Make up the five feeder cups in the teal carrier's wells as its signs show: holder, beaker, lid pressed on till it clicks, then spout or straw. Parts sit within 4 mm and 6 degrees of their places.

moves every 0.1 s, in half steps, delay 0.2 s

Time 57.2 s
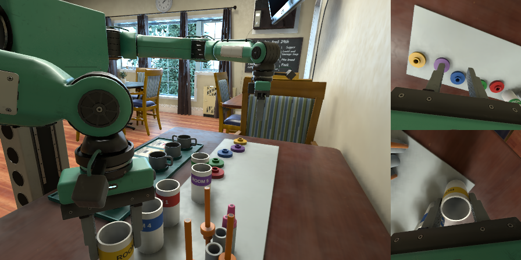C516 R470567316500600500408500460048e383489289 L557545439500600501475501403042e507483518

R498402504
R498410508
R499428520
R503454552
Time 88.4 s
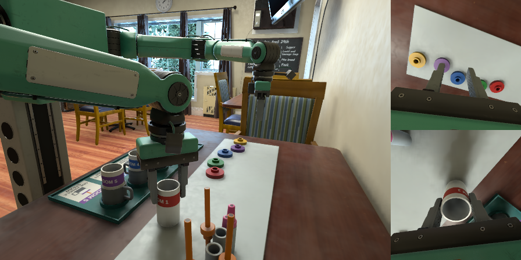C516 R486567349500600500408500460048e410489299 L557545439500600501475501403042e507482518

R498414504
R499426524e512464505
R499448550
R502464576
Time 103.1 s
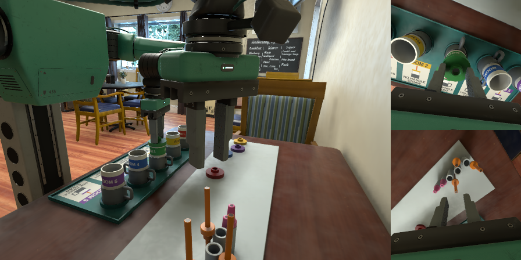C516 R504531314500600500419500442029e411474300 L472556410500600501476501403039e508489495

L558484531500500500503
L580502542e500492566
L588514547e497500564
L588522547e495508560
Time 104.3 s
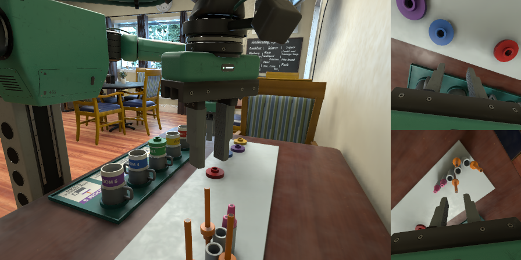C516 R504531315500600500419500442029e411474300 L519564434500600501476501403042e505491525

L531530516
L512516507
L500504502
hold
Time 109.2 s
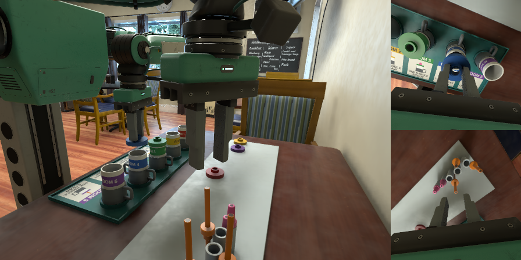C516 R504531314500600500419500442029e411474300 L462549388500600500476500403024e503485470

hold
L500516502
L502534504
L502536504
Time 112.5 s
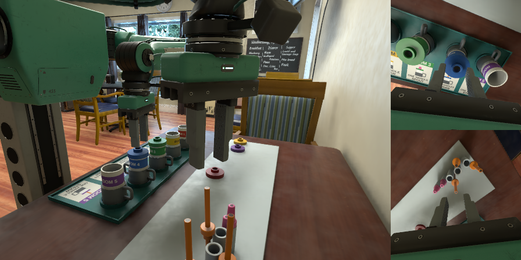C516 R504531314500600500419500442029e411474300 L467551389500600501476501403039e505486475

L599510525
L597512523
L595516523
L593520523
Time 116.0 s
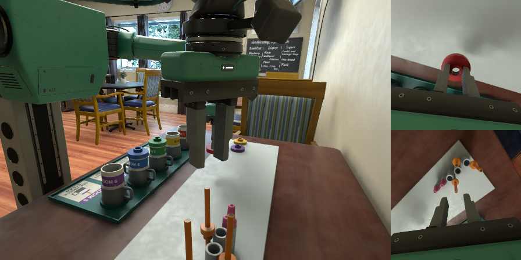C516 R504531314500600500419500442029e411473300 L515554401501600500475500403024e508485495

L455474596e499482586
L455474600
L453484600
L455486600502500500500
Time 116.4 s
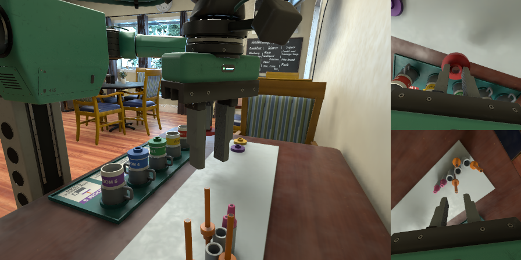C516 R504531315500600500419500442029e411474300 L508546418501600500476500403023e507481514

L452492602
L453496600
L455500598
L457508590e467498584
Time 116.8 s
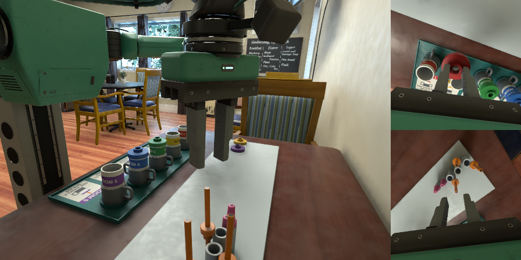C516 R504531315500600500419500442029e411474300 L498543439501600500476500403023e502481535

L471520561
L484528529
L493522510
hold
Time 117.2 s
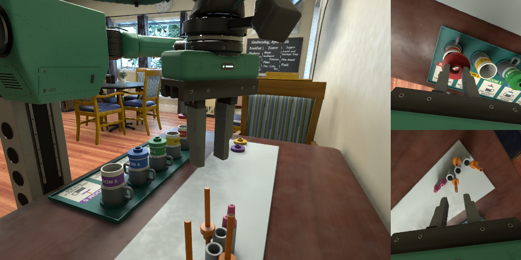C516 R504531315500600500419500442029e411473300 L491546455501600500476500403023e497482547

hold
hold
hold
hold
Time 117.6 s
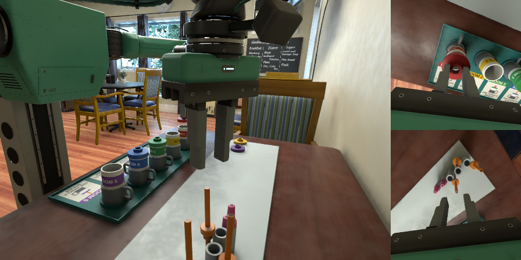C516 R504531315500600500419500442029e411473300 L491548456500600500476501403023e497482548

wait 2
L498516498
L498532498
L498534500
L500522500
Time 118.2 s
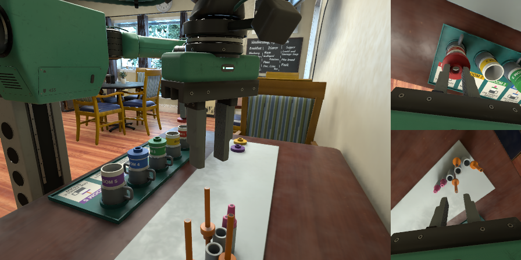C516 R504531315500600500419500442029e411473300 L491551455500600501475501403023e497484547

L498510500
L498502500
hold
hold
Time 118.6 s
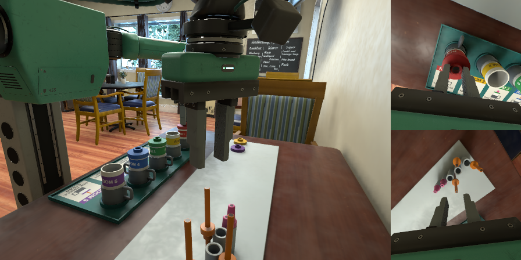C516 R504531315500600500419500442029e411473300 L491555455500600500476501403023e497486547

L498508502
L498516502
L500520504
L500526504
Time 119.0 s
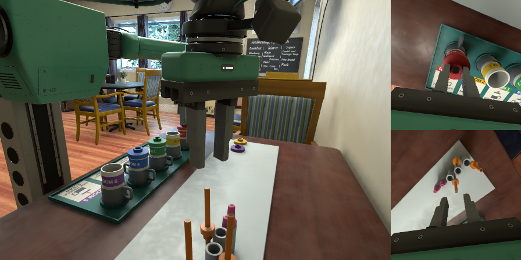C516 R504531315500600500419500442029e411473300 L491556455501600500476501403023e497486547

L500528504
hold
hold
hold
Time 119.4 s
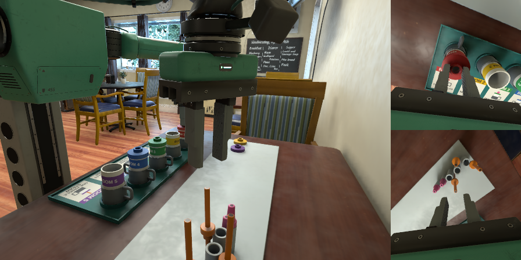C516 R504531315500600500419500442029e411473300 L491556455501600500475501403023e497486547

L498514504
L498500502500500502515
L498498502
hold
hold
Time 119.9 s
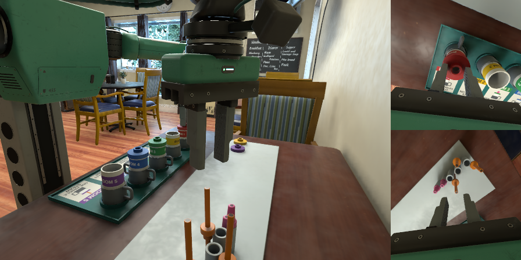C516 R504531315500600500419500442029e411473300 L491556455500600500476500403038e497486547

L498494500
L504480502500498500500
L518466505
L549476515500494500500
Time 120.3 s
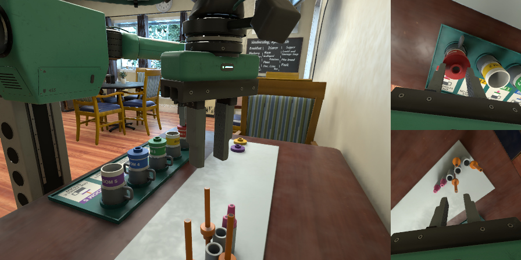C516 R504531315500600500419500442029e411473300 L491554455500600500476500403038e497486547

L581498524500490500503e491488518
L599514529500490500500e491498516
Re506506502 L605522530500490498500e495508510
L603528530500488498500e500508500
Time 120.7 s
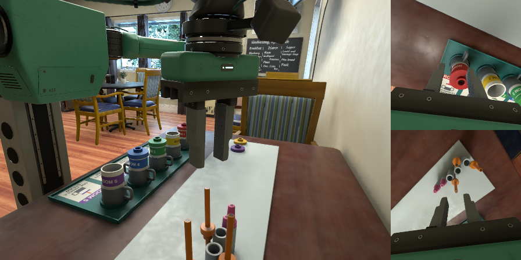C516 R504531315500600500419500442029e411473300 L507552460500600500482500402041e495483551

L601532529500488498500
L601532527500490498500
L599538527500490498500
L597542527500488498500
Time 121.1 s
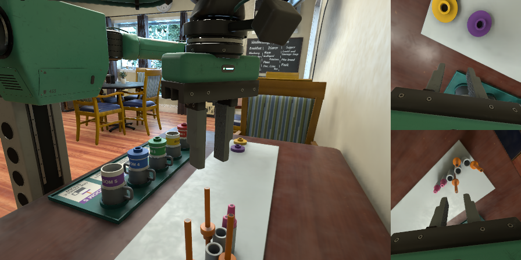C516 R504531315500600500419500442029e411474300 L530559466500600501490501401041e495486551

L589544525500488498500
L565542518500492498500
L538536510500496498500
L516520505
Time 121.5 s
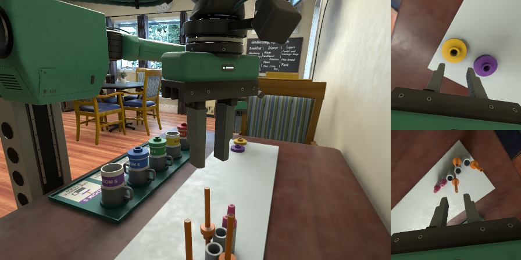C516 R504531315500600500419500442029e411474300 L548569472500600501498501400041e497490546

hold
hold
hold
L496512502e505500490
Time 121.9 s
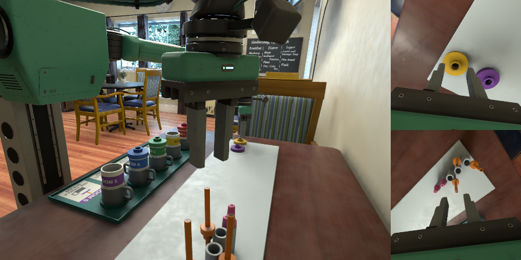C516 R504531315500600500419500442029e411474300 L550572472501600501498501400041e497491545

L494524502
L496526502
L496522502
L498510500
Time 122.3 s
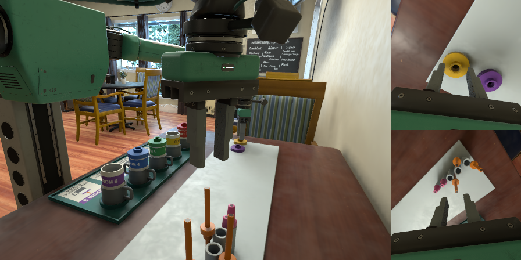C516 R504531315500600500419500442029e411474300 L550576472501600501498501400041e497492545

hold
L498498500
L498498500500500500475
hold
hold
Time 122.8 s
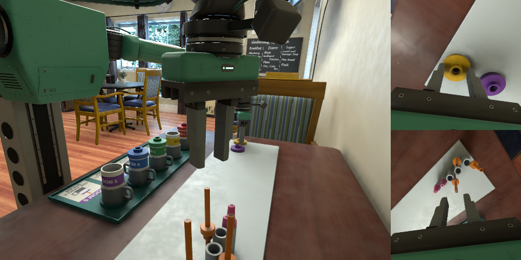C516 R504531315500600500419500442029e411474300 L550578472501600501498501400041e497493544

hold
hold
hold
L498470500500500500490
L496440500
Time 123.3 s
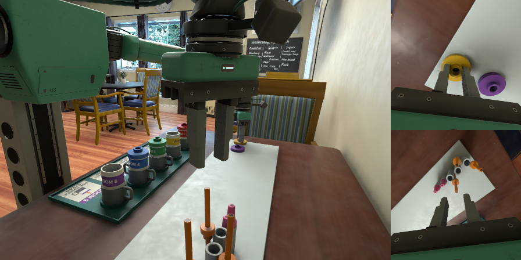C516 R504531315500600500419500442029e411474300 L550578472500600501498501400024e497493544

L496416500
L492412498
L473424485e500470504
L447442471e500472504
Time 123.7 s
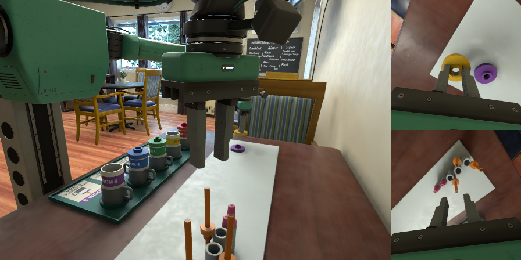C516 R504531315500600500419500442029e411474300 L549562472501600501498501400024e497488547

L424458460
L410466453
L407470447
L405478447
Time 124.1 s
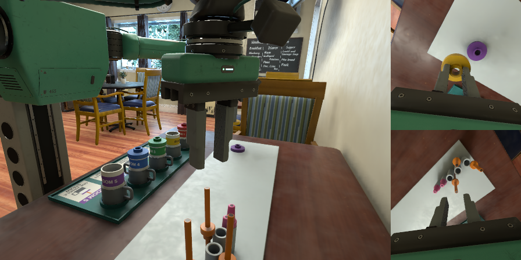C516 R504531315500600500419500442029e411474300 L535552464501600501498501400024e496483548

L405480447
L405480447e516490469
L403482447
L403486447
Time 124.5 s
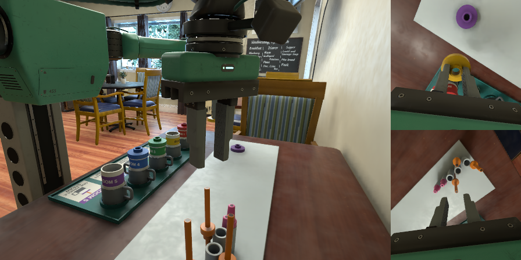C516 R504531315500600500419500442029e411474300 L515548452501600501498501400024e499482543

L403488447
L405490447
L407494449
L414500453e520500433
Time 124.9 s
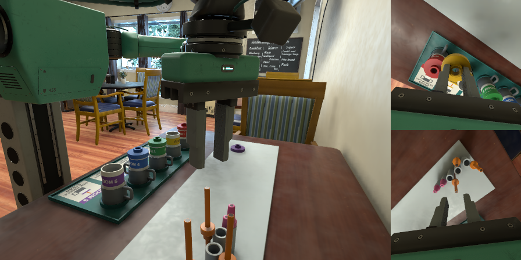C516 R504531315500600500419500442029e411474300 L494545440501600501498501400024e503481532

L442514467
L471524484
L488518497
hold
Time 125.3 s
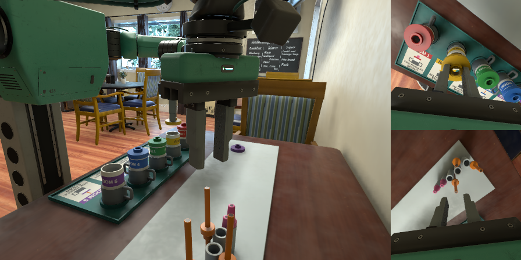C516 R504531314500600500419500442029e411474300 L481548433501600501498501400024e506483522

hold
hold
L502518500
L504536500
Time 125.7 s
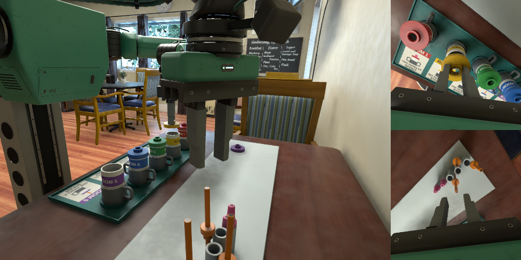C516 R504531315500600500419500442029e411474300 L481549433501600500498501400024e506483522

L504536502
L502526502
L498514502
hold
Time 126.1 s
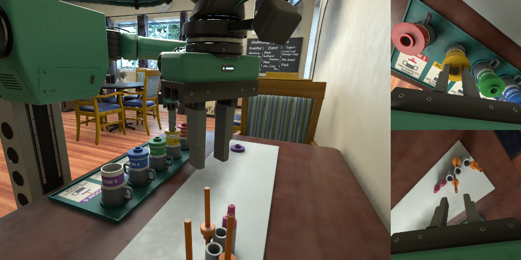C516 R504531315500600500419500442029e411474300 L482556433501600501498501400024e506487521

hold
hold
L500506502
L500514502
L500522504
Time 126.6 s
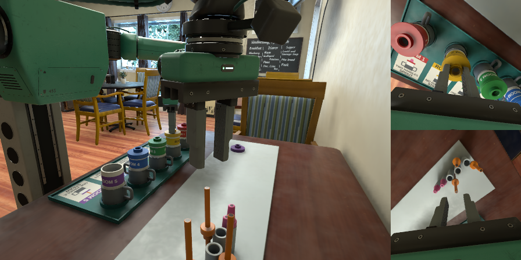C516 R504531315500600500419500442029e411474300 L481557433501600500498500400024e506488521

L500528504
L500528504
hold
hold
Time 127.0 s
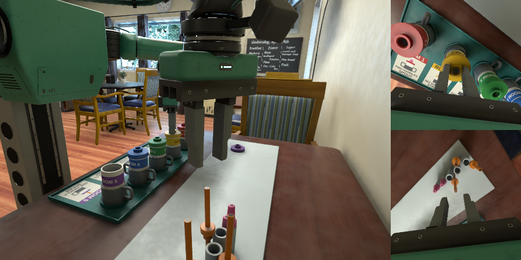C516 R503531315500600500419500442029e411474300 L481557433501600500498500400024e506488521

hold
L500514504
L498500502500500500515
L498498502
L498498502500500500500
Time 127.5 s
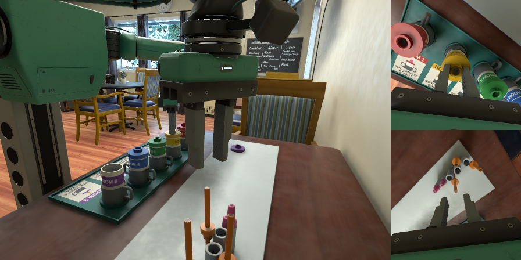C516 R504531314500600500419500442029e411474300 L481557433501600500498500400024e506488522

hold
L498496502
L498478502
L506462502
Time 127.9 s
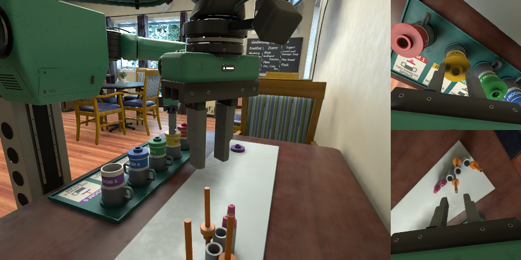C516 R504531315500600500419500442029e411474300 L481557433500600501498501400039e506488522

L533466512
L565484522500500500503e492484534
L585502527e490494538
L595514529e490498536
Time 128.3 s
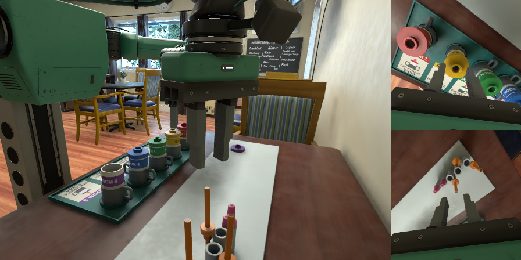C516 R504531314500600500419500442029e411474300 L486551434500600501498501400039e505484526

L594522531
L594526531
L593528529
L595530529
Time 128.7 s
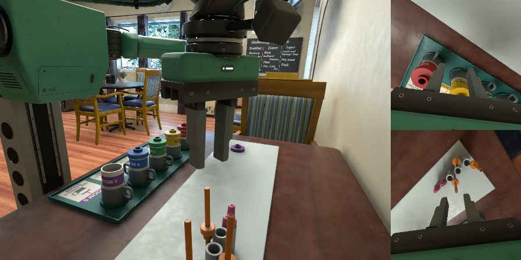C516 R504531315500600500419500442029e411474300 L507555441500600501498501400042e503485533

L593532529
L591534529
L589538529e503514490
L581538524e505514482
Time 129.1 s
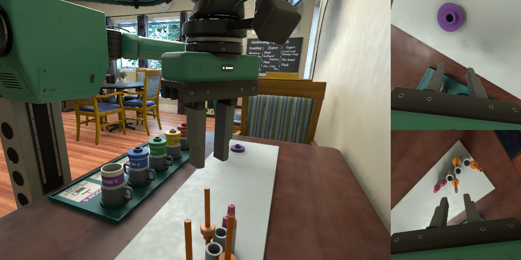C516 R504531315500600500419500442029e411474300 L528562447500600501498501400042e502488535

L557536517e503514486
L532530510
L512516505
hold
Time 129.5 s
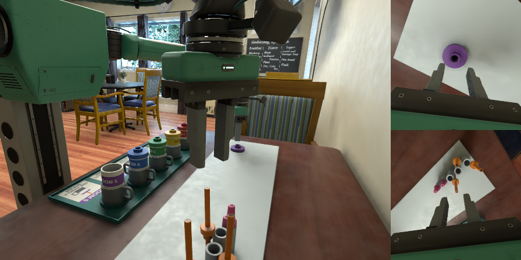C516 R504531315500600500419500442029e411474300 L543570452500600501498501400042e503491532

L498498500
hold
L498500500
L496512500
L494522502
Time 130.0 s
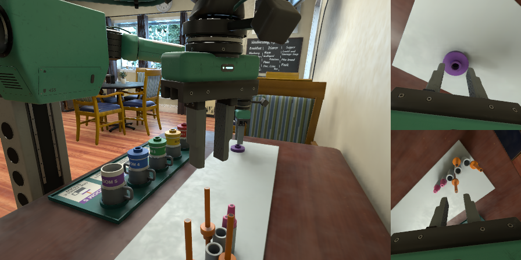C516 R504531315500600500419500442029e411474300 L544572452500600501498501400042e503492532

L496524502
L498520502
L498512500
hold
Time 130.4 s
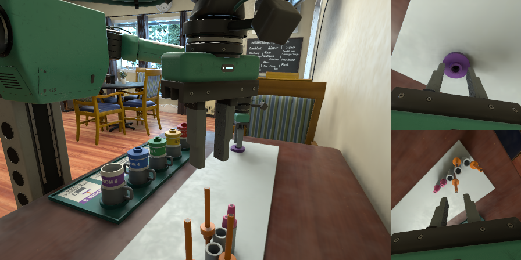C516 R504531315500600500419500442029e411474300 L543576452500600501498501400042e502494532

hold
L498498502500500500475
hold
hold
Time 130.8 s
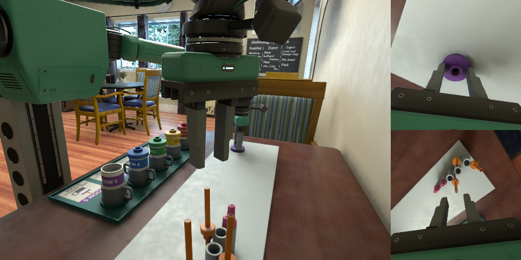C516 R504531315500600500419500442029e411474300 L543578452500600501498501400042e502494532

hold
hold
hold
L498472500500500500490
L498444500
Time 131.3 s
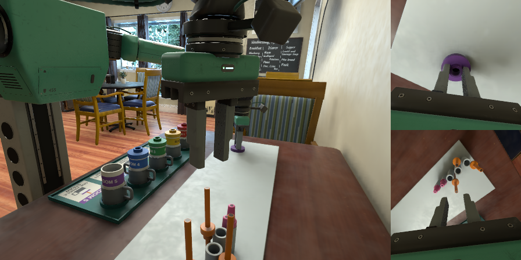C516 R504531315500600500419500442029e411474300 L543578452500600501498501400024e502494532

L494430496
L485432489
L464444470e507476486
L443460449500500500500e509482474
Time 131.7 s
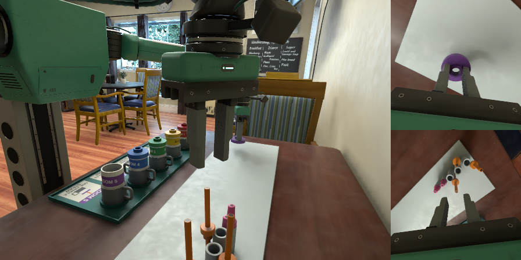C516 R504531315500600500419500442029e411474300 L542565451500600501498501400024e502489533

L429468434e512490463
L424474428e515490451
L424476430
L422476430
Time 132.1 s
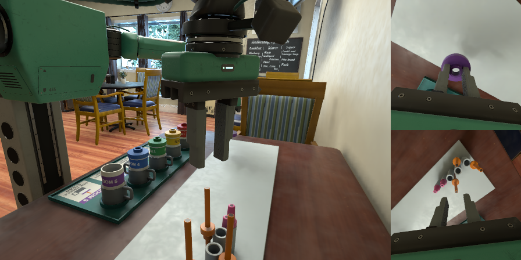C516 R504531315500600500419500442029e411474300 L528558438501600501499501400024e505486527

L422480430
L422482430
L424482430
L424482430e506496424
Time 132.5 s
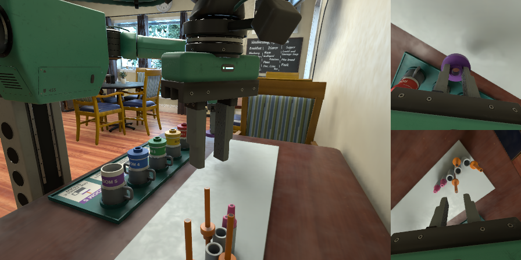C516 R504531315500600500419500442029e411474300 L512553422501600501499501400024e507485514

L424484430e504492422
L424484432e500496418
L422486432e497502416
L424484430e493496413
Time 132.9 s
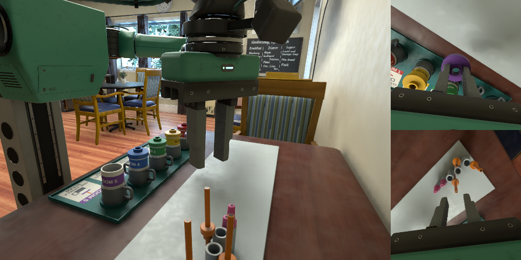C516 R504531315500600500419500442029e411474300 L495550407501600501499501400024e508484498

L424486430
L422488430
L422488430
L424488432
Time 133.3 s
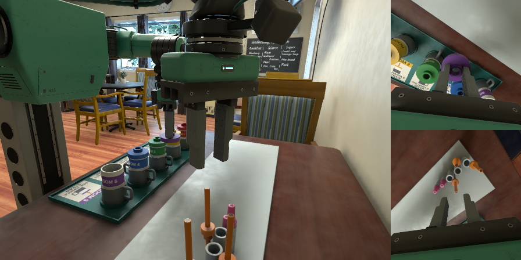C516 R504531314500600500419500442029e411474300 L479547391501600501499501400024e506483479

L424490432
L424492432e465500412
L426496432e462498418
L431500438
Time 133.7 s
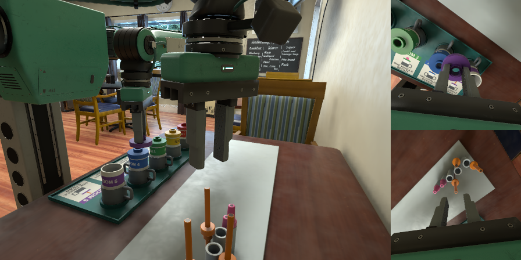C516 R504531314500600500419500442029e411474300 L462545375501600501498501400024e499483460

L452512459
L477520483
L492516498
L500504502
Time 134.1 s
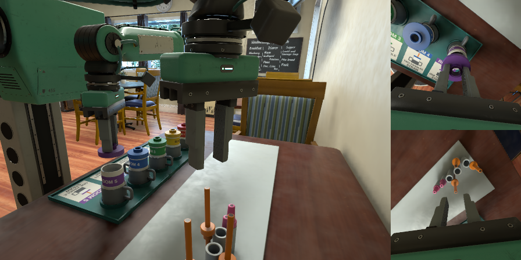C516 R504531314500600500419500442029e411474300 L452548365501600501498501400024e493485448

hold
hold
hold
hold
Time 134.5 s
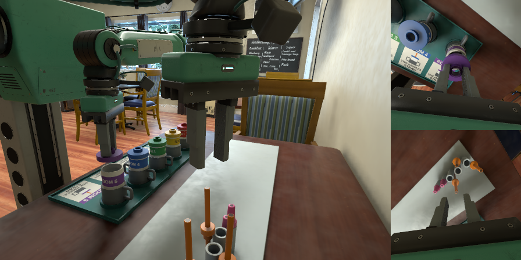C516 R504531314500600500419500442029e411474300 L452549365501600500499500400024e493485448

hold
L500498504
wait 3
L502516502
L504534502
